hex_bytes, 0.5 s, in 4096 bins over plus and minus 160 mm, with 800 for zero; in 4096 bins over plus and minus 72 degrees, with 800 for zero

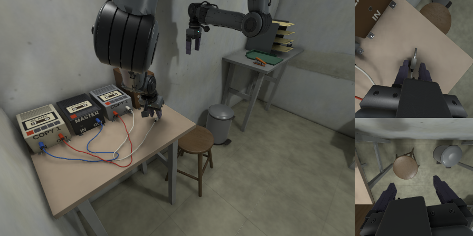R 103 314 1101, 0 100 0, 57 0 82, 94. L -90 493 668, 12 93 34, 95 0 -32, 28. Base. Camera 533, 2 61 79, 100 -3 0

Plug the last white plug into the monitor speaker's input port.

8008008008008008000007997FA911800800800FEE800800800
